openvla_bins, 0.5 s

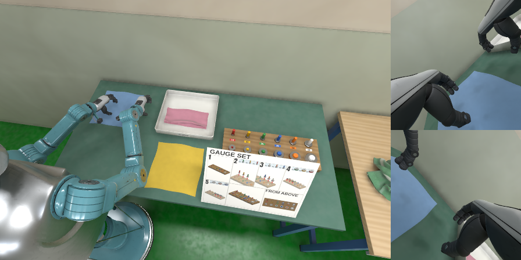R -272 -125 1173, 18 21 96, 12 -97 19, 58, tips 15 11 124, 21 84 125, 4 84 125. L -469 -129 1180, 17 22 96, -31 94 -16, 58, tips 15 -10 124, 21 -84 125, 4 -84 125. Base. Camera 1834, -2 -52 -86

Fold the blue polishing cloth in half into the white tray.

96 122 136 100 117 138 161 128 128 128 128 128 128 128 128 128 97 114 141 101 115 134 163 128 128 128 128 128 128 128 128 128 128 128 128
